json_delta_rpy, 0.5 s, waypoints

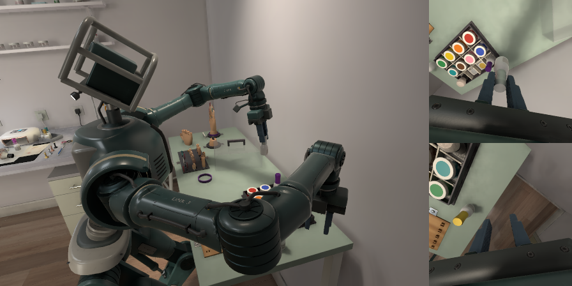R 503 -302 121, -1 0 -100, 73 -69 0, 34. L 533 83 216, 13 -14 -98, 74 67 0, 21. Base. Camera 153 -710 596, 20 89 -41, 96 -25 -7

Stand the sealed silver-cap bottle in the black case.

{"right": {"position": {"x": -0.1, "y": 0.0, "z": 0.2}}, "left": {"position": {"x": 26.3, "y": -181.2, "z": -62.2}, "rotation": {"roll": -0.2, "pitch": -0.3, "yaw": 3.9}, "grip": 0.16}, "base": {"forward": 0.0, "left": 0.2, "turn_left": 0.0}}
